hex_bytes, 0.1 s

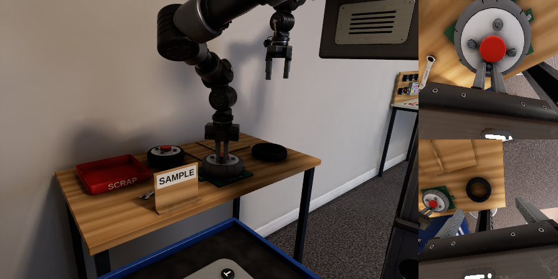R 286 85 1144, 0 100 0, 76 0 65, 110. L 46 340 851, 0 100 0, 98 0 -18, 13. Base. Camera 1255, 0 30 95, 100 -1 0

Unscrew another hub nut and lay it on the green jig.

8008008008008008000008038047FF7FF8025CBE9C800800800
